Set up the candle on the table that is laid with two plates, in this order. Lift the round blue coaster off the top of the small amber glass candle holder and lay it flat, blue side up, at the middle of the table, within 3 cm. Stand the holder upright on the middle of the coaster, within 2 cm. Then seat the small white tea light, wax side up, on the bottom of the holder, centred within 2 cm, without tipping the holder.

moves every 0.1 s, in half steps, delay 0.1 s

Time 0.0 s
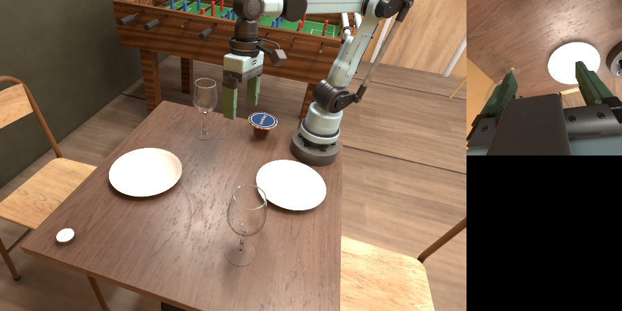C540 R513596407503599486554510584094

hold
R510506515500494500500
R523518539502484502500
R536528560504474503500
R542532571504464503500
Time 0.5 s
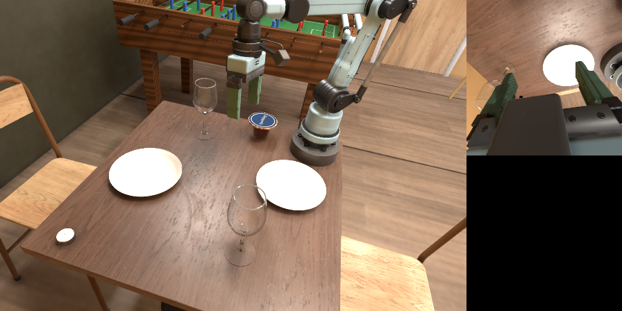C540 R516598412503599487548510587094

R546532575504458503500
R547532579504458503500
R551536584506458503500
R554540592506458503500
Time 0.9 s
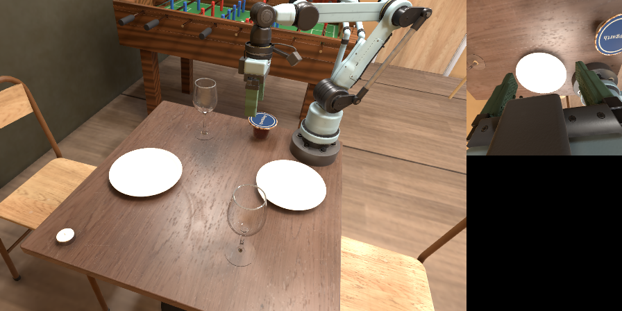C540 R524604427504599490523509597094

R557544597506458503500
R560544601506458503500
R560546601506458503500
R559544599506460503500
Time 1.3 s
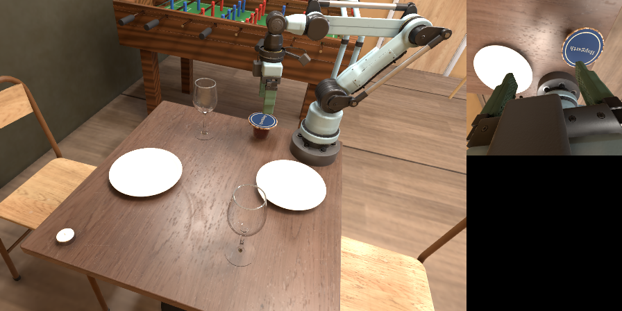C540 R535613446503600495495506600094

R557546597506460503500
R555550594506458503500
R544556575506462503500
R528562547504474503500
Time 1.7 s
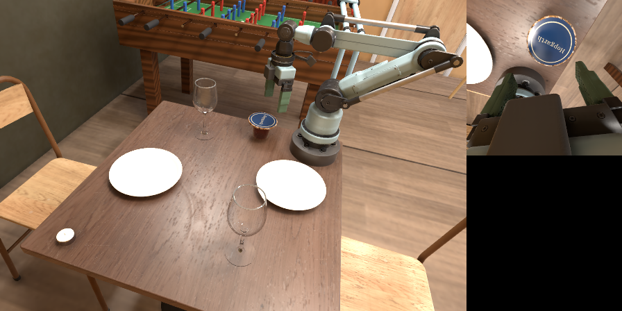C540 R545622464501600498468502595094

R511548523504486501500
R503526510502494500500
R500506502
hold
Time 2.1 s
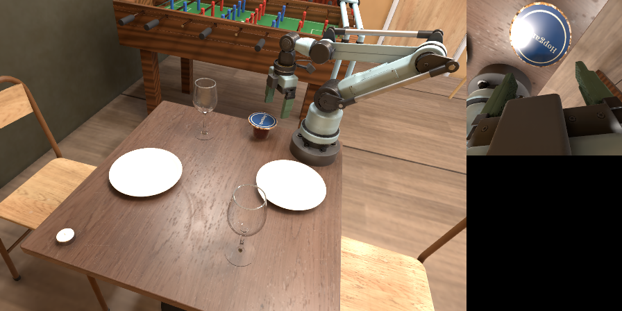C540 R548630469500600500459500591094

hold
R498514502
R498530502
R496544502
R496548502
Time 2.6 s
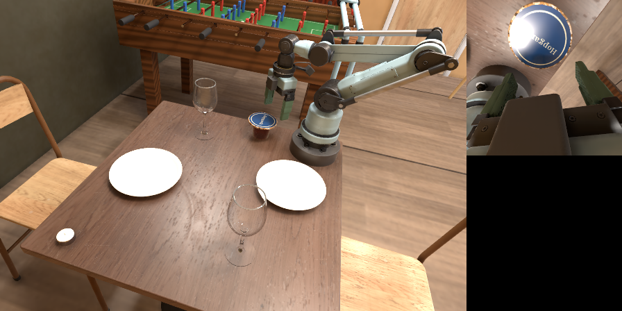C540 R547633469500600500459500591094

R492538501
R490524497500498500500
R487510494
R487504496
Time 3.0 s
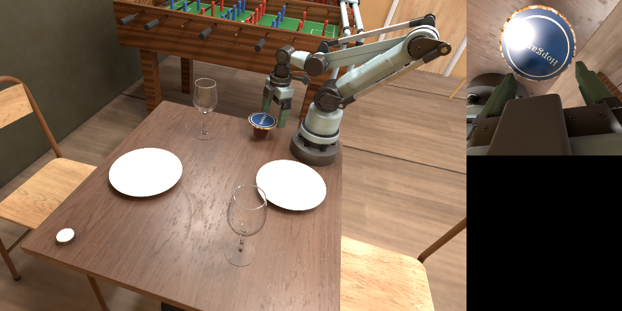C540 R546640469500600500459500591094

R492500497
hold
hold
hold
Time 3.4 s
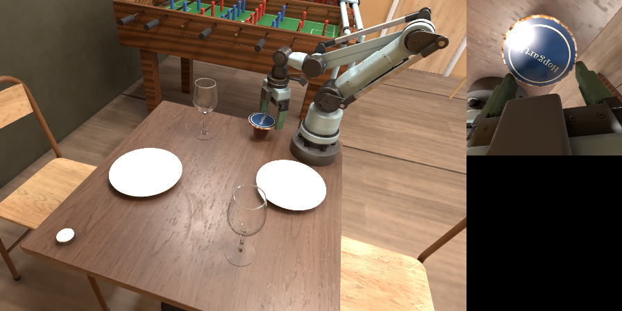C540 R545641468500600500459500591094

R500500500500500500496
hold
hold
R500500500500500500496
hold
R500500500500500500496
hold
R500500500500500500505
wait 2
R500490500
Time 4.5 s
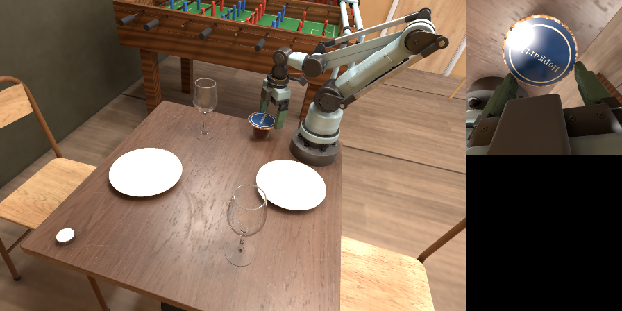C540 R544641468500600500459500591091

R500480500
R497470494
R492466487
R480472468
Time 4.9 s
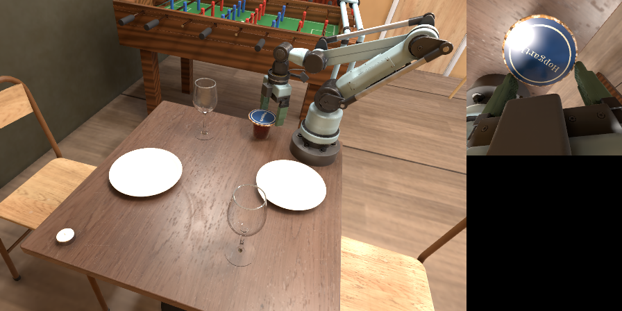C540 R544636468500600500459500591091

R469484450500498500500
R457498429
R447506416500496502500
R442512407
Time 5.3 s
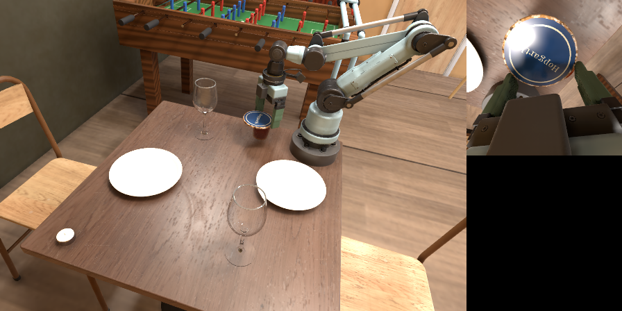C540 R538634457501600501458500591091

R439514401498496500500
R437516399
R437516401498498500500
R437518399498498502500
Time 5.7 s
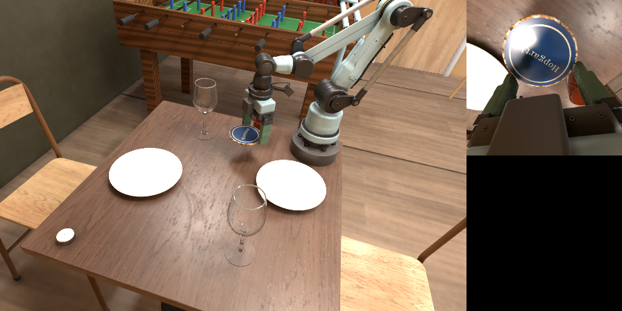C540 R527637438501600501456499590091

R439518401
R439518403498496500500
R444520410
R454526427
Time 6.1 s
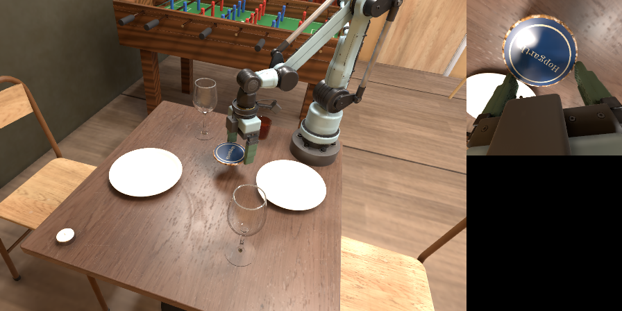C540 R515640419500600501454499589091

R465532446498498500500
R480538468
R490540485
R498528496
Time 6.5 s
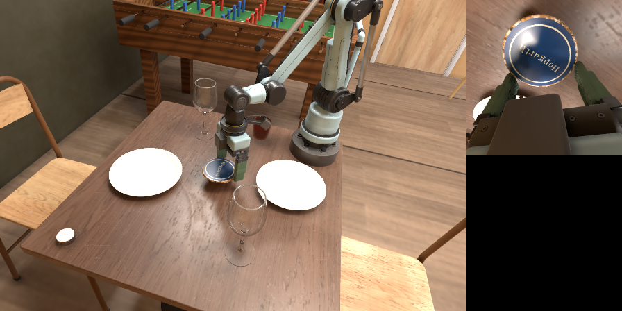C540 R510646409500600500453500588091

hold
hold
hold
R500510500
R500520500
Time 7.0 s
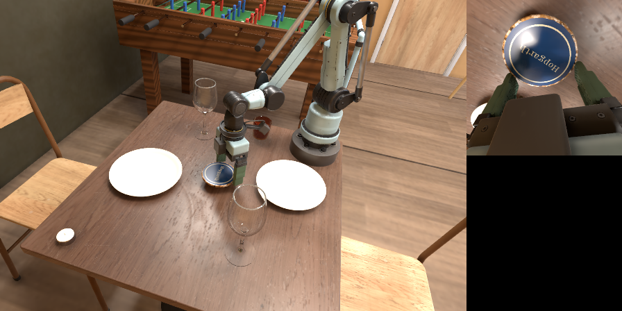C540 R510649409500600500453500588091

R500526498
R500524500
R500518500
R500514500
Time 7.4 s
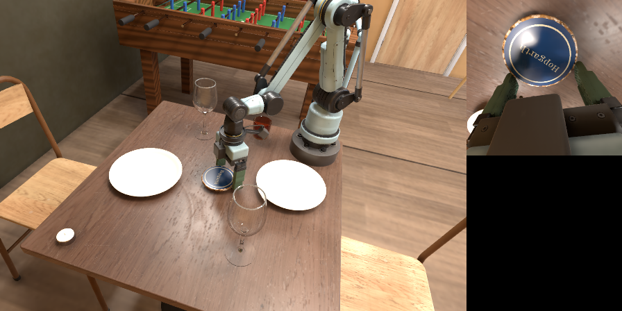C540 R510653409500600500453500588091

hold
R500502500500500502510
R500500500
hold
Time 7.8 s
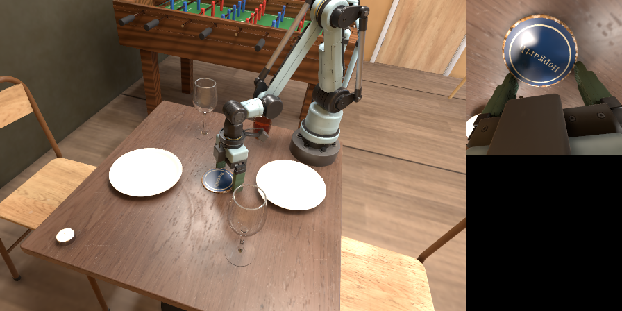C540 R509655409500600500453500588091

hold
hold
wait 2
R507484505
R518468514498496502500
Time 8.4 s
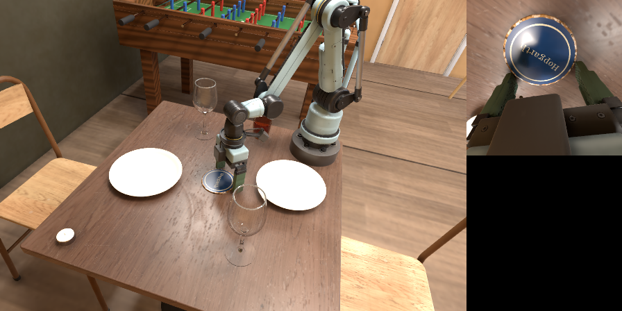C540 R510655409499600500453500588094

R530456532493490507500
R537452552490486513500
R541456569486484516500
R543462579486484516496
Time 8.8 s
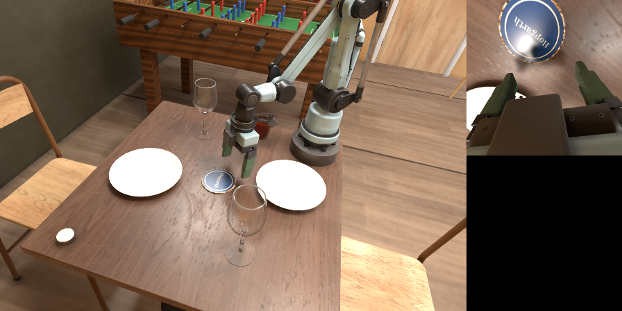C540 R515646416494600495447501585094

R541466585486484516500
R541468585488484516500
R541472585490484515500
R541474581490484515496
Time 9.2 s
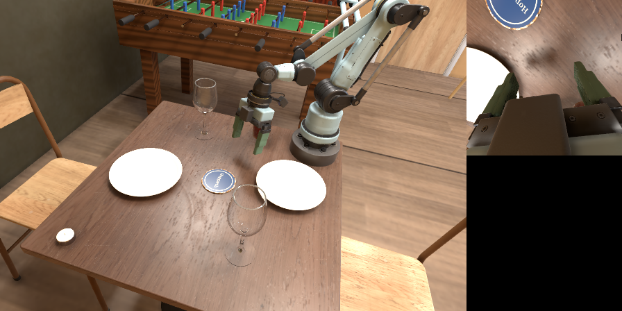C540 R523639433485597484438503578090

R538474578490484515500
R538472576490486513500
R538472574490486513500
R538474574490486513500
